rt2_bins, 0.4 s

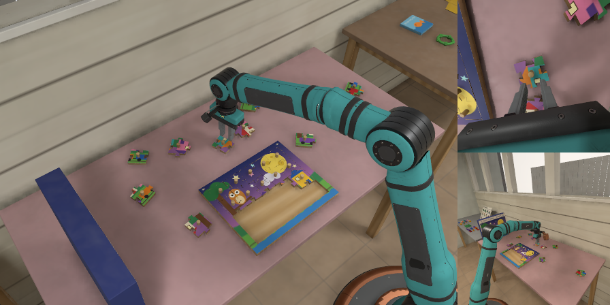R 836 241 41, 0 0 -100, 92 38 0, 26. Camera -29 746 1099, 56 -33 -76, -51 -86 0

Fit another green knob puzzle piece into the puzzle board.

0 124 137 118 128 128 128 194
